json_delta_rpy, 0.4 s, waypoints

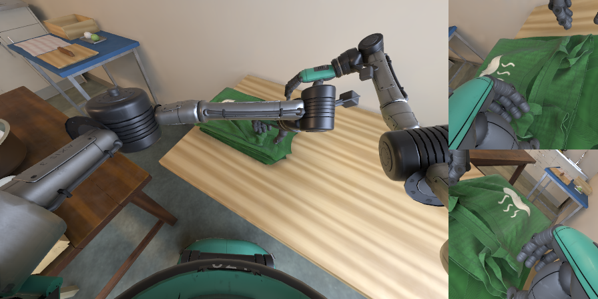R 637 -239 915, -1 20 -98, 23 95 19, 36, tips 15 22 124, 21 72 125, 4 73 125, -13 73 122, -28 75 110. L 464 -127 912, 7 -7 -100, -93 -37 -4, 37, tips 15 -21 125, 21 -73 125, 4 -72 126, -13 -73 122, -28 -75 109. Base. Head 3 46. Camera 142 4 1265, 58 4 -81, 5 -100 -1

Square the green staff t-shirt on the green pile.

{"right": {"position": {"x": 10.7, "y": 21.9, "z": 2.6}, "rotation": {"roll": -2.9, "pitch": 1.8, "yaw": 3.3}, "grip": 0.38, "thumb": {"thumb_x": -0.2, "thumb_y": -0.3, "thumb_z": 0.0}, "index": {"index_x": 0.0, "index_y": 0.1, "index_z": 0.0}, "middle": {"middle_x": 0.0, "middle_y": 0.1, "middle_z": 0.0}, "ring": {"ring_x": 0.0, "ring_y": 0.2, "ring_z": 0.0}, "little": {"little_x": 0.1, "little_y": 0.2, "little_z": 0.0}}, "left": {"position": {"x": -8.8, "y": 22.0, "z": 6.6}, "rotation": {"roll": 0.2, "pitch": -0.1, "yaw": 4.8}, "thumb": {"thumb_x": 0.0, "thumb_y": -0.1, "thumb_z": 0.0}, "index": {"index_x": 0.0, "index_y": -0.1, "index_z": 0.0}, "middle": {"middle_x": 0.0, "middle_y": -0.1, "middle_z": 0.0}, "ring": {"ring_x": 0.0, "ring_y": -0.1, "ring_z": 0.0}, "little": {"little_x": 0.0, "little_y": 0.2, "little_z": -0.5}}}
